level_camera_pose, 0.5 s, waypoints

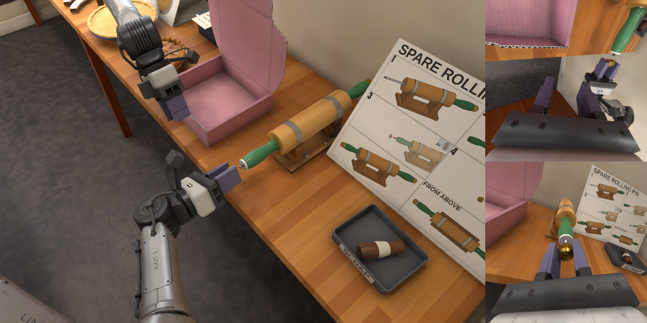R -39 599 418, 78 0 62, 53 -52 -67, 24. L -159 559 559, 36 82 -45, 51 -58 -64, 42. Base. Camera 683, -2 80 60, 100 2 0
R490650354578500562553448433024 L460640390536582455551442436042 B500500500

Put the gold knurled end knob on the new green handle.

R491650355579500562521406473000
